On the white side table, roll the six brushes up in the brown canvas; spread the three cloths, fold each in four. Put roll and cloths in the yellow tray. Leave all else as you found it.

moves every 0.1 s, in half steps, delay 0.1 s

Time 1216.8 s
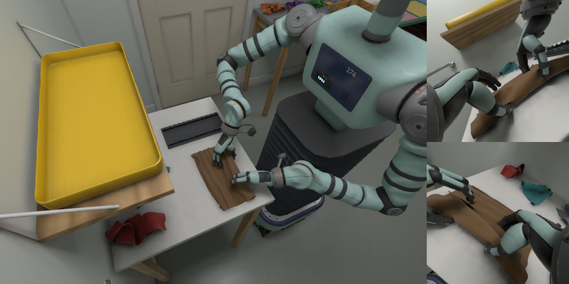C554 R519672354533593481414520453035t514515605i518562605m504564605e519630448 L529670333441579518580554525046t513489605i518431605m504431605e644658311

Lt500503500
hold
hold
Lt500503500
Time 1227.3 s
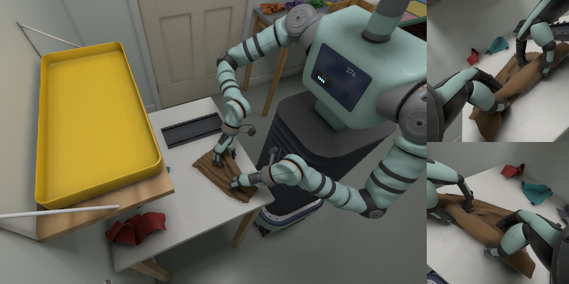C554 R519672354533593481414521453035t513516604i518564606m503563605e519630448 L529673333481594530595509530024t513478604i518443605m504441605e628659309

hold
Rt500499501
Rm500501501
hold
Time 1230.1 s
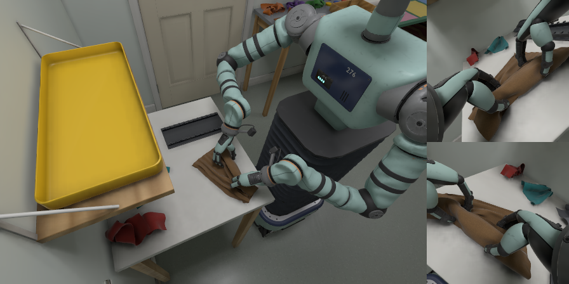C554 R519672354533593481414521453036t513515605i518564606m503564605e520630448 L529673333481594530595509530023t513478604i518443605m503441605e628659309

hold
hold
hold
hold
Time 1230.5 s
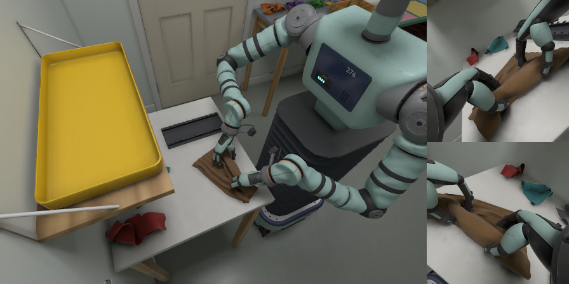C554 R519672354533593481414521453036t513515605i518564606m503564605e520630448 L529673333481594530595509530023t513478604i518443605m503441605e628659309

Rt500503500i500497500m500499501 L502496501
Rt500504499i500497499m501500500 L502496501500498500500t500497500i500502500m500501500
R502496501498500499500t500507499i500495499m501498500 L500494500t500496499
Rt500506499 L500494500500498500500i500502500
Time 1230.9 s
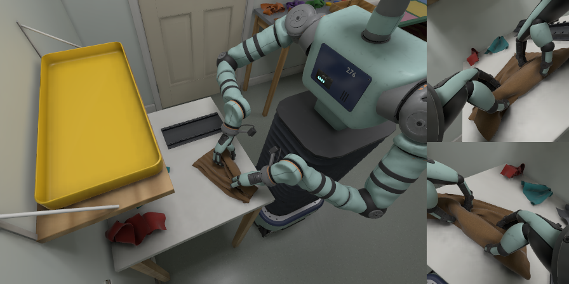C554 R519672354533593481414521453033t513517605i518562606m503563605e519630448 L529673333481594530595509531023t513478604i518444605m503441605e628659310

R502496501498500499500 L500494500500498500500i500502500m500501500
Ri500498500m500499500 L500494500500498500500t500498500
hold
Rt500501500
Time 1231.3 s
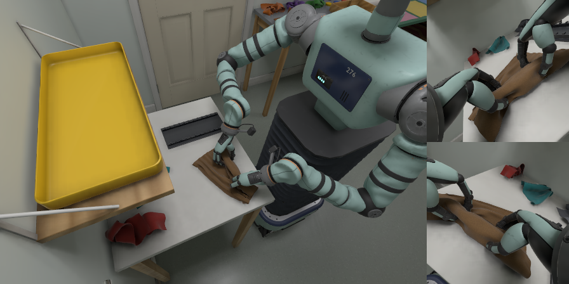C554 R519672354533592480414521453026t513522604i518559605m504562605e520630449 L529672333481594530594509532019t513475604i518445605m503442605e627659310

Lt500498500i500502500m500501500
Rt499500500
Lm500502500
Rt500499500
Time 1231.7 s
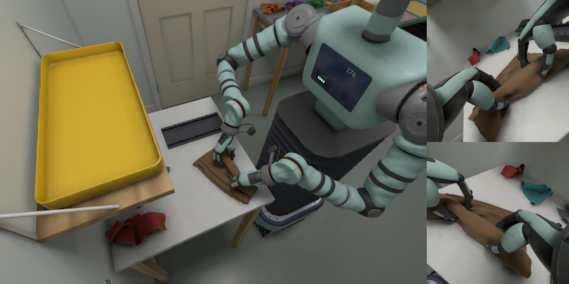C554 R519672354533592480414521453025t513522604i518558605m504562605e520630449 L529672333481594530594509533017t513474604i518446605m503443605e627659310

R502498501501500498500 L502498501502500496500
R502498501502500496500 L502498501503500495500t499499500
R500496500504500493500 L500498500502500492500t499500500
R498496499505500489500i500501500 L497496501504500487500
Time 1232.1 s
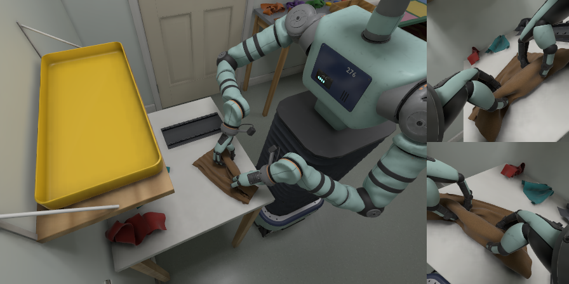C554 R519672354535592480415522453026t513521604i518558605m504562605e519630449 L529672333483594531594507533016t513474604i518447605m503444605e626659310

R498496499506500487500 L497496501506500483500
R498494499509500487500 L498496499507500481500
R498494499511500483500 L498494499505500480500i500499500
R498494499509500482500 L498494499506500479500
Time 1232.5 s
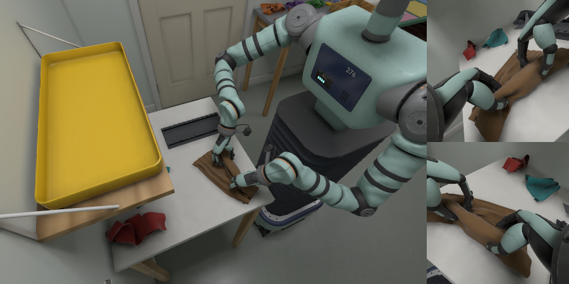C554 R519671354543589485417532454027t513521604i518559605m504562605e517627446 L529672333494594535594494533016t513474604i518447605m503444605e620658311

R498494499509500482500 L496494498507500477500
R498496499511500483500 L496496498507500477500t500501500
R498496499511500483500 L498496499508500479500
R498496499508500484500 L497494501507500481500e467488490
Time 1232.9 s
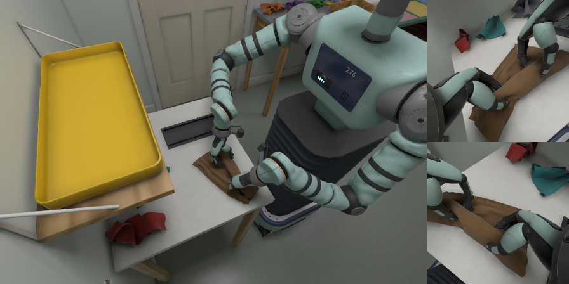C554 R518671354555583492423547457027t513521604i518559605m504562605e515624442 L528671333510591540592476532017t513474604i518446605m503444605e612657311

R498496499507500486500 L498494499505500480500e467482477
R498496499510500485500 L498496499505500480500e467478468
R498494499511500483500 L496496498507500481500
R499496497509500482500 L496496498508500479500
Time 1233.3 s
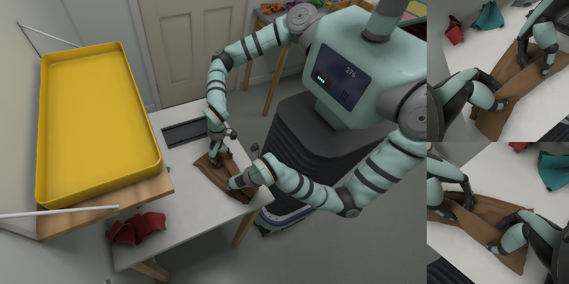C554 R518670353565576497429559461027t513521604i518559605m504562605e514622439 L528671333524587544587461530018t512475604i518446605m503444605e605653307

R498496499509500482500t500497500i500502500m500499500 L496494498509500478500
R497496501510500485500 L498496499506500479500
R500496500506500492500 L500496500504500487500
R503498499502500496500
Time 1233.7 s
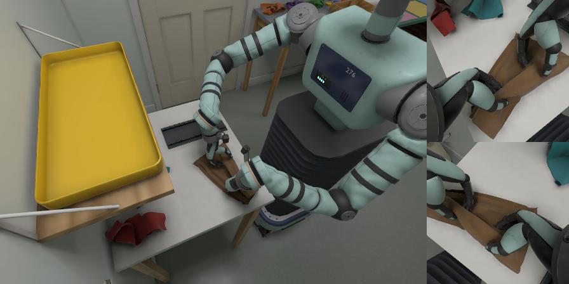C554 R518670353575566502438571466029t513519604i518560605m504561605e513620434 L527670332537579549579445527018t512475604i518446605m503444605e598650305

R502498501m499500500
hold
Rm499500501
R502498501502500496500 L500496500502500496500
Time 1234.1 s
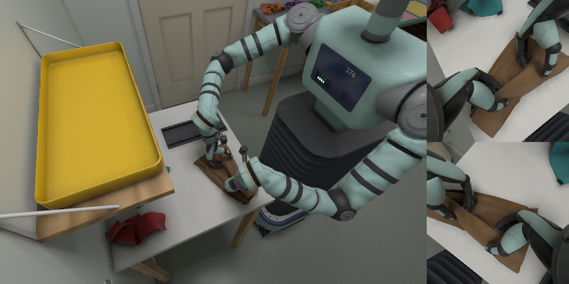C554 R518669353576565503440572466030t513518604i518561605m503560605e513620433 L527670332539577550578443527018t512475604i518446605m503444605e597649304

R500498500504500491500m500501501 L498496499504500488500
R498496499506500487500 L498496499505500485500
R500496500508500488500 L498496499505500485500
R501496498507500490500m500502500 L501496498504500488500
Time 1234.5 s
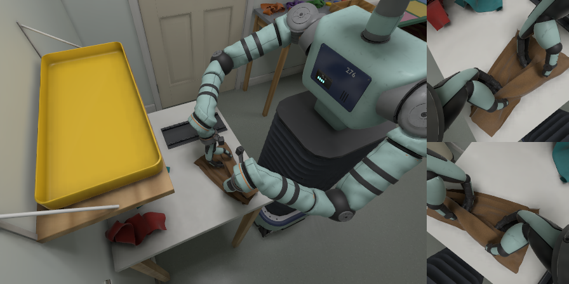C554 R517669353580560505444577469029t513518604i518561605m503559606e513619431 L527670332544573552574437525018t512475604i518446605m503444605e595647303

R502496501504500493500 L500496500502500492500
R502496501502500496500
Rm500502500
hold
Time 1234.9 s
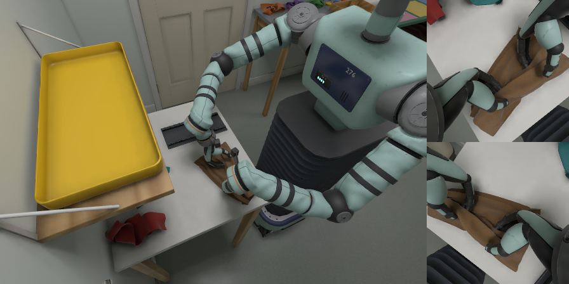C554 R517669353583555507448581471030t513518604i518561605m503560605e513618429 L527670332549569553569432524018t512475604i518446605m503444605e592645302

hold
hold
hold
hold
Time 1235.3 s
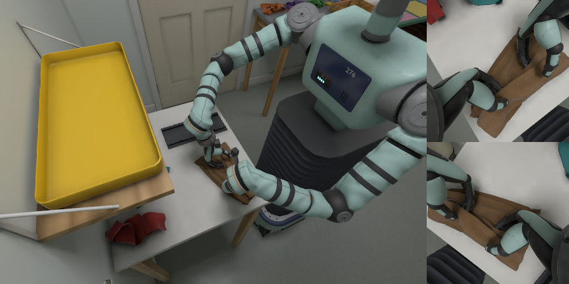C554 R517669353583555507448581471030t513518604i518561605m503560605e513618429 L527670332549569553569432524018t512475604i518446605m503444605e592645302

Rm500502500
hold
Rm500503501
hold
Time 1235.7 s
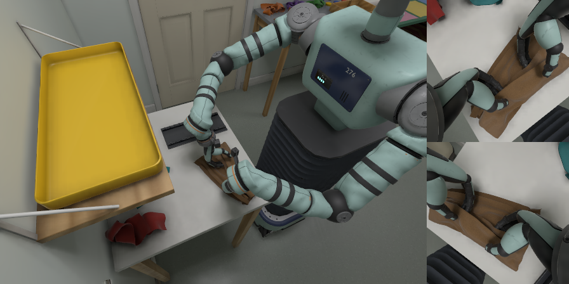C554 R517669353583556507448581471030t513518604i518561605m503560605e513618429 L527670332549569553569432524018t512475604i518446605m503444605e592645302

hold
hold
hold
hold
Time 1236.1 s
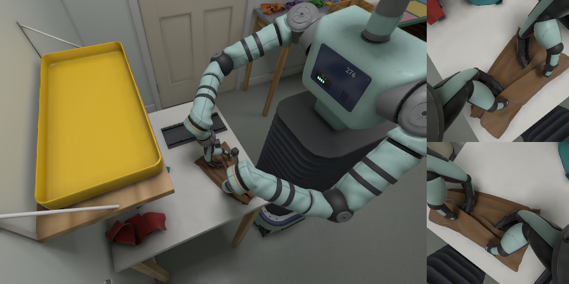C554 R517669353583556507448581471030t513518604i518561605m503561605e513618429 L527670332549569553569432524018t512475604i518446605m503444605e592645302

hold
R499498502
R497498501 L498496499
R495498497 L496494498
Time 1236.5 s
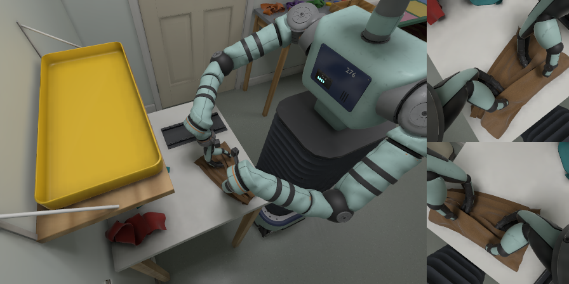C554 R517669353583556507448581471030t513518604i518561605m503561605e513618429 L527670332549569553569432524018t512475604i518446605m503444605e592645302

R493498496 L496494498
R493498496m500502500 L495494497
R493496496 L495494497t500502500i500498500
R493496496 L496496498
